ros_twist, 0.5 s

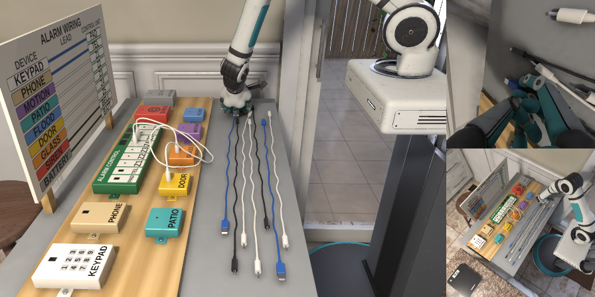R 480 -306 855, -1 -61 -79, 61 62 -50, 19, tips 0 31 88, 14 -10 147, -2 -8 126, -8 10 145, 17 5 105. Base. Camera 472 915 1377, 4 -87 -49, -100 -4 -1

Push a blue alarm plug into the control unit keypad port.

twist: {linear: {x: 0.001, y: 0.000, z: -0.002}, angular: {x: 0.00, y: 0.00, z: 0.00}}
gripper: {position: 0.017}
thumb: {thumb_x: 0.000, thumb_y: 0.000, thumb_z: 0.000}
index: {index_x: -0.034, index_y: 0.031, index_z: -0.025}
middle: {middle_x: 0.000, middle_y: 0.000, middle_z: 0.000}
ring: {ring_x: 0.021, ring_y: -0.029, ring_z: -0.023}
little: {little_x: 0.000, little_y: 0.000, little_z: 0.000}
cmd_vel: {linear: {x: 0.000, y: 0.000}, angular: {z: 0.000}}
